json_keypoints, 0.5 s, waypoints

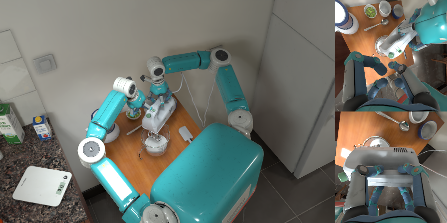R 452 -242 320, -4 -4 -100, -61 -79 5, 43, tips 0 -29 122, 28 0 122, 0 27 122, -28 0 122. L 447 -113 394, 5 -41 -91, 12 -90 41, 6, tips 0 0 123, 19 0 91, 0 -19 91, -19 0 91. Base. Camera -345 597 1561, 44 -49 -75, -77 -64 -3
{"right": {"points": [456.9, -237.4, 439.8, 471.7, -217.0, 318.2, 433.3, -267.3, 321.6], "thumb": [0.0, -29.3, 121.8], "index": [27.8, 0.0, 121.8], "middle": [0.0, 27.4, 121.8], "ring": [-28.5, 0.0, 122.4]}, "left": {"points": [440.6, -64.2, 503.3, 448.4, -124.7, 399.2, 445.3, -100.9, 388.4], "thumb": [0.0, 0.4, 123.2], "index": [19.3, 0.0, 90.9], "middle": [0.0, -19.4, 90.9], "ring": [-19.2, 0.0, 90.6]}, "base": [0.0, 0.0, 0.000]}

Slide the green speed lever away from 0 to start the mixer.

{"right": {"points": [455.9, -238.2, 377.3, 466.5, -222.8, 256.3, 436.9, -261.5, 258.6], "thumb": [0.0, -0.6, 106.0], "index": [-12.4, 2.0, 95.5], "middle": [2.0, -12.6, 95.7], "ring": [12.4, 2.0, 93.5]}, "left": {"points": [443.4, -89.9, 420.3, 451.2, -150.3, 316.1, 448.1, -126.7, 305.5], "thumb": [0.0, 0.2, 123.1], "index": [19.2, 0.0, 91.2], "middle": [0.0, -19.3, 90.8], "ring": [-19.3, 0.0, 90.5]}, "base": [0.6, 0.0, -0.001]}
